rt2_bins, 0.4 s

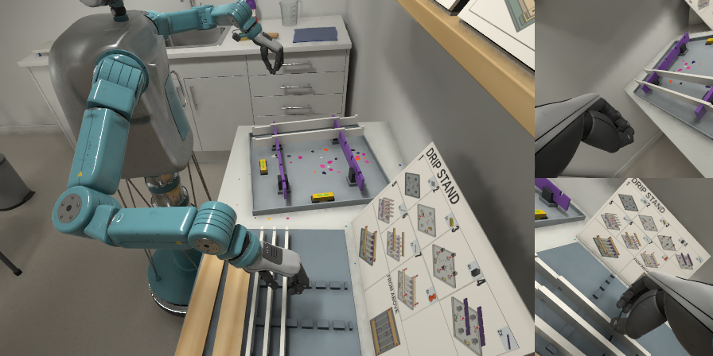R 333 -640 88, 0 0 -100, 97 -26 0, 19, tips 15 30 124, 21 63 125, 4 64 125. L 483 159 212, 0 0 -100, -95 32 0, 0, tips 14 -42 123, 21 -50 125, 4 -49 124. Base. Camera 282 -989 675, 9 76 -65, 98 -19 -8

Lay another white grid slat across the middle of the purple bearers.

0 129 129 109 128 128 128 205 128 128 128 128 128 128 128 128 128 128 128 128 128 128 128 255 128 128 128 128 128 128 128 128 128 128 128 128
